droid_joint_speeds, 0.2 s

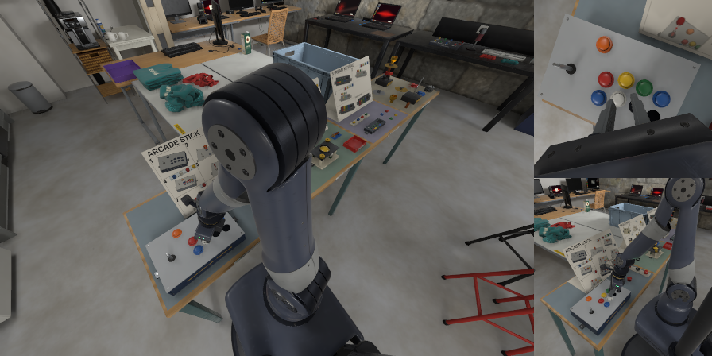R joints -22 19 126 25 20 130, 348 150 95, 21 24 -95, 75 -66 0, 29. Torso joints 510. Camera 6 115 711, 55 -33 -76, -51 -86 0

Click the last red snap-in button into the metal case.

[0.60, -0.11, 0.05, -0.03, 0.08, 0.08, 0.74, 0.000]
